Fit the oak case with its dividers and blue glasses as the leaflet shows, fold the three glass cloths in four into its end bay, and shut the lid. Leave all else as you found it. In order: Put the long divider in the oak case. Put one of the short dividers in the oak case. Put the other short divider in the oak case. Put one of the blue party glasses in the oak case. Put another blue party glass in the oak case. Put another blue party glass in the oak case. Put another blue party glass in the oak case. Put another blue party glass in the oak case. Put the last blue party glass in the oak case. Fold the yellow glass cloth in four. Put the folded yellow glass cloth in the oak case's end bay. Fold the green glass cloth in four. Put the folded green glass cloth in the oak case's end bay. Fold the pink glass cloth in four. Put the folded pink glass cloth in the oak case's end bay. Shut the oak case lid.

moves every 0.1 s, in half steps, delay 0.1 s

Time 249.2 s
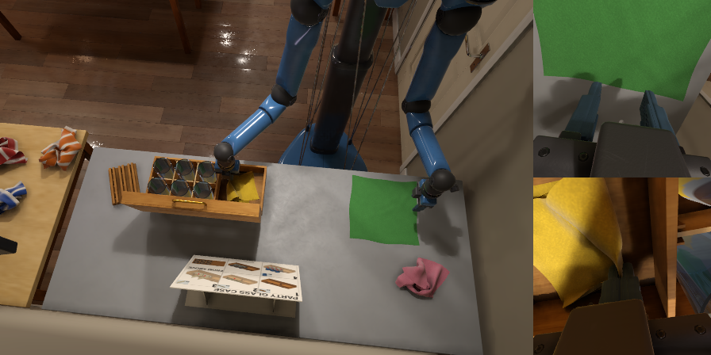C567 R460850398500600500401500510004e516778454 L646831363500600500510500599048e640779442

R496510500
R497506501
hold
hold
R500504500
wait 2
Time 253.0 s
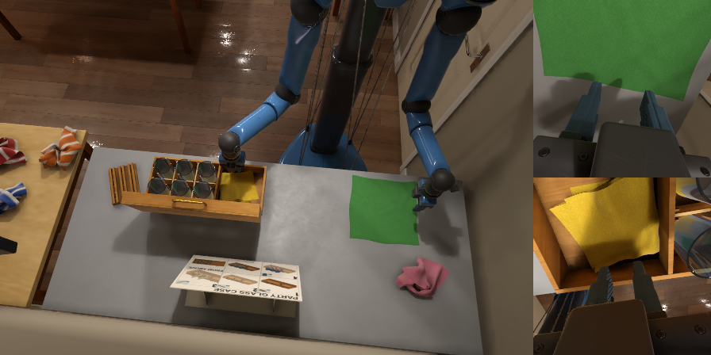C567 R471827396500600500400500506027e522779458 L646831363500600500510500599048e640779442

R576496489501488498503
R576496489501488498500
R577498487498488499500
R576498486498488499500
R575496488501488498500
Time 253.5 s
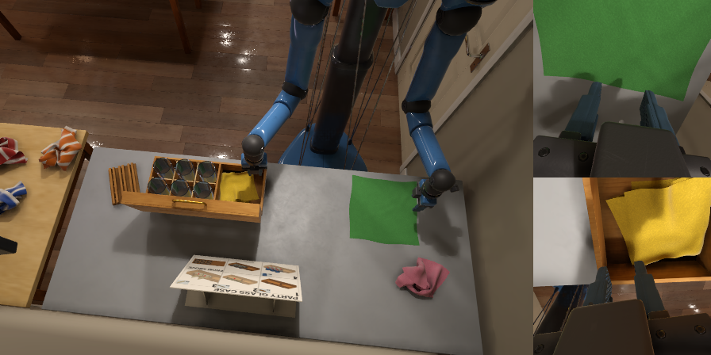C567 R492826392500600500400500494030e528780463 L646831363500600500510500599048e640779442

R576496489501488498500
R577498487498488499504
R575498488498488499500
R572496489501490498500
R565496489501490498500
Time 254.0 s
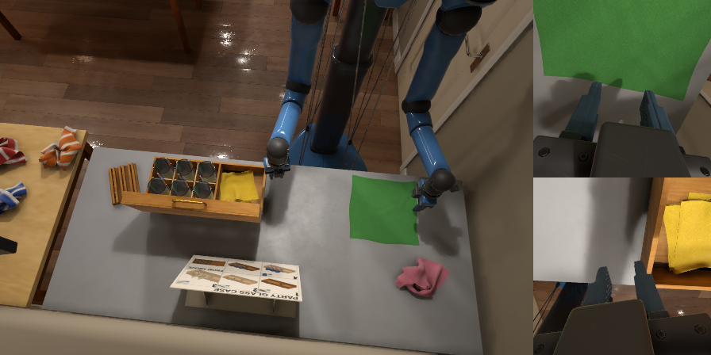C567 R513825389500600500401500483030e530781465 L646831363500600500510500599048e640779442

R558498490499490497505
R545498492498492499500
R535498494500496500500
R524498497501498498500
R514498499501498498500
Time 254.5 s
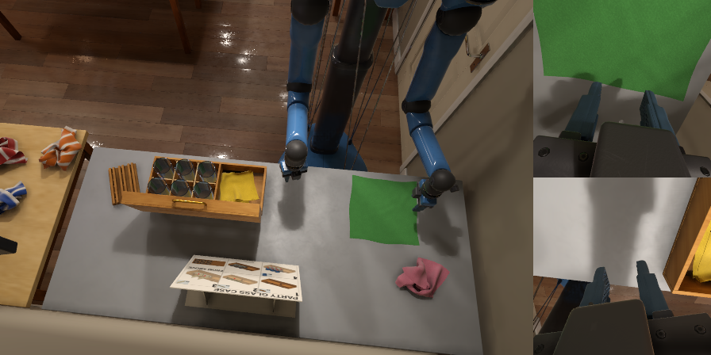C567 R526824386500600500403500477035e531780465 L646831363500600500510500599048e640779442

hold
R501500498
hold
hold
R503500499500498500500 L500500500
R508502498500494500500 L500502500
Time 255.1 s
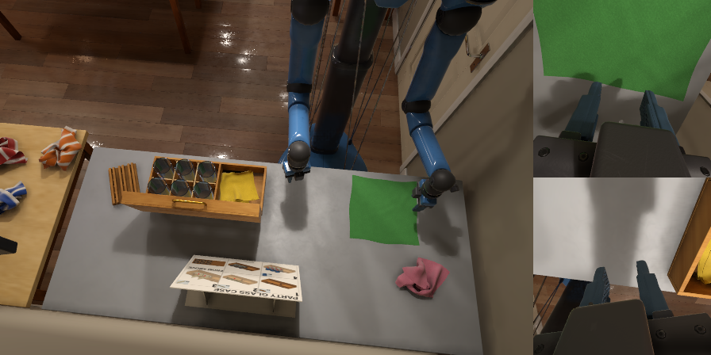C567 R527824386500600500403501475035e531780464 L646831363500600500510500599048e640779442

R518504496500492500500 L500504500
R525506495500488500500 L500506500500500500497
R533508493500484500500 L500510500500500500497
R542510489498480499500 L498512499
R552514487498474499500 L497514501
